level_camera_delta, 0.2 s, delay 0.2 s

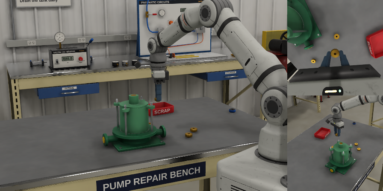R 55 407 1702, 0 100 0, -8 0 100, 28. Camera 544, -1 23 97, 100 2 0

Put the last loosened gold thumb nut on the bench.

R523569535500596500490
